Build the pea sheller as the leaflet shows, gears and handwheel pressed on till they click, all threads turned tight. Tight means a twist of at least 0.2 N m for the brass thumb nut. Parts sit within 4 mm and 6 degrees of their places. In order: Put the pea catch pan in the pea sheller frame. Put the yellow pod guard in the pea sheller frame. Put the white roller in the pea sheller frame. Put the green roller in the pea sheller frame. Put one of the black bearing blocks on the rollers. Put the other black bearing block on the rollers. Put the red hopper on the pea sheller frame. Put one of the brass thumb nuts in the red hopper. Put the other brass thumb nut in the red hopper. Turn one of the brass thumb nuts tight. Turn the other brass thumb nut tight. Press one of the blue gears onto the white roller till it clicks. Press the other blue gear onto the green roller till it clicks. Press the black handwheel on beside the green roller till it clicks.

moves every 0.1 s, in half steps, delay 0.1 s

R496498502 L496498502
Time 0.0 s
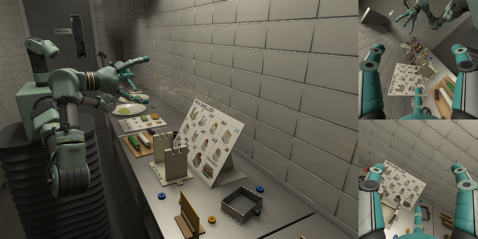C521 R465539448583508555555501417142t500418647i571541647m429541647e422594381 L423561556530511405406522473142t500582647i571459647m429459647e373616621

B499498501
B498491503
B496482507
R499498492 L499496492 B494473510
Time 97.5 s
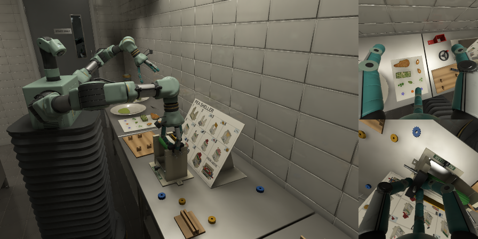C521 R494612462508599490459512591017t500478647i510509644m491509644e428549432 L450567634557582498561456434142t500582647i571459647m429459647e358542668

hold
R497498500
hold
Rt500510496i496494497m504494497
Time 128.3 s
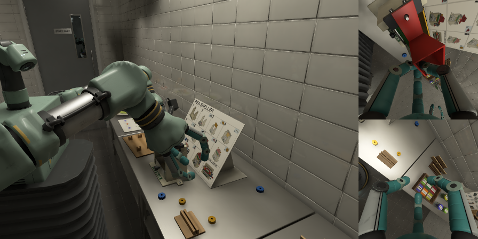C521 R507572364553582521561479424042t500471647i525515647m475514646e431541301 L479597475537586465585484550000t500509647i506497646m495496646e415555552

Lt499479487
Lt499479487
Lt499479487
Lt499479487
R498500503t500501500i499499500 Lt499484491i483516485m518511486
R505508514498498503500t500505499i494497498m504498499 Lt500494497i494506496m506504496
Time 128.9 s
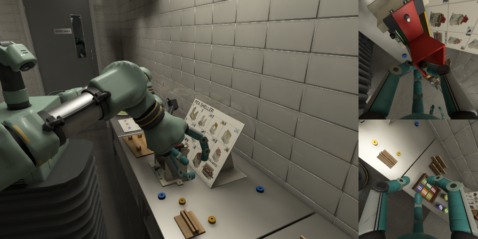C521 R507572364553582521561479424042t500471647i525515647m475514646e431541301 L479598475537586465585484550000t500509647i506497646m495496646e415556552

R512522527497496508500t500502500i498499500m501499501 Lt500501500i501500500m499500500
R527550548495492514500 L496496502t500502500i502499500m498499500
R535580564493488520500 Lt500503500i503499500m498499500
R543606572492484524500t500499500 L495492504t500503499i503498499m497498499
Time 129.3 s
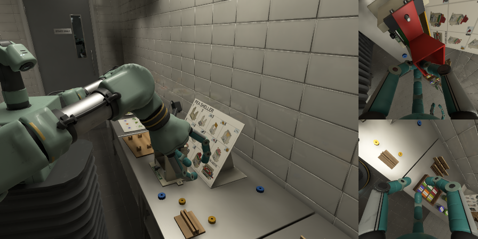C521 R509576368550584521564481425037t500474647i523513647m477513647e435540304 L479598475537586465585484550003t500512647i508496646m493494646e415556552

R543622572492484527500 L492484507500498500500t500508499i508495500m491496500
R540632570494484528500 L486470515t500506499
R535636566494482528500 L481454526500496500500t500503500
R533636562494482528500 L476434545504490498500
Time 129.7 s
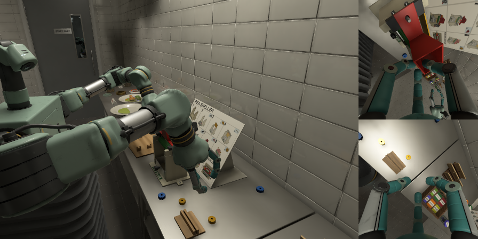C521 R517597381533592520573488433038t500473647i523514647m476513647e449544317 L479596477537586465584484551018t500519646i514492646m487491646e414555552

R533636560494482528500 L476420565505482496500e451456516
R531632556495482526500 L482412587506472495500e440456520
R526624552495484524500 L490414603508468493500
R519606542496486519500 L499422614509464492500
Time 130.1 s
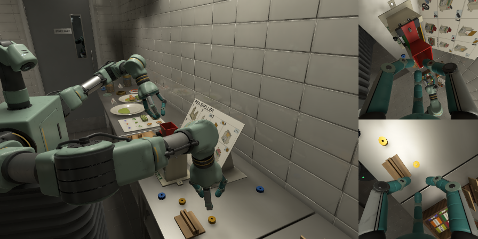C521 R523622391514597519581500442038t500473647i523514647m476513647e463554332 L475584487542586471579481558021t500519647i516491646m484490646e405549556

R515586534498490516500 L507430620509464492500
R510558520500492510500 L513448620509464492500
R504536511500496507500 L513466615509468492500
R500516503 L513488600507472490500
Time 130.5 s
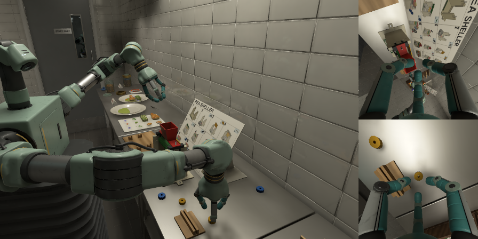C521 R526639398502598518585508448038t500473647i523514647m476513647e470565345 L477572508551585485564474573021t500519647i516491646m484490646e395545559

L509502582506476492500
R498498499 L506510555505482494500
L503510532
L502506514501496498500
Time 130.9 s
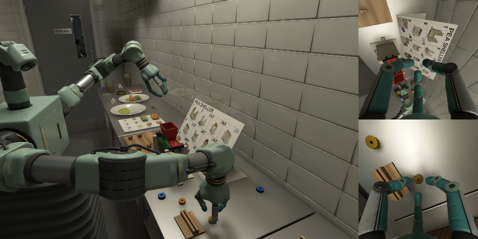C521 R526641399500599517585509448038t500473647i523514647m476513647e471566347 L479571525556583497550469581021t500519647i516491646m484490646e390548562

L499502504
hold
hold
hold
hold
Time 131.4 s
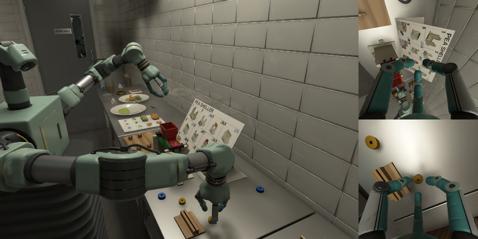C521 R526641399500599517585509448038t500473647i523514647m476513647e471566347 L479572527557582498549468581021t500519647i516491646m484490646e389549562

L498498496
R496498495 L499496494
hold
L498496496
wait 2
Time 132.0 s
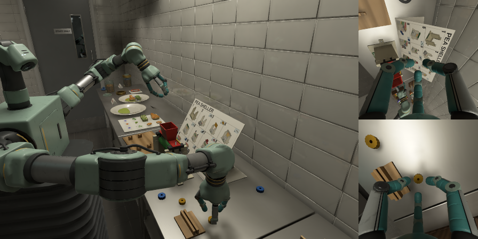C521 R526641398500599517585509448038t500473647i523514647m476513647e471566347 L479572526557582498549468581021t500519647i516491646m484490646e390549562

R497506500
R498518503
R498530506
R498536506
R498534506
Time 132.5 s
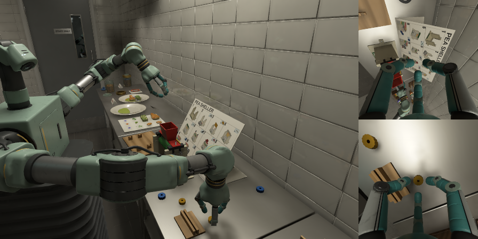C521 R526644399500599517585509448038t500473647i523514647m476513647e471568347 L479572526557582498549468581021t500519647i516491646m484490646e389549562

R498526503
R496514502
hold
hold
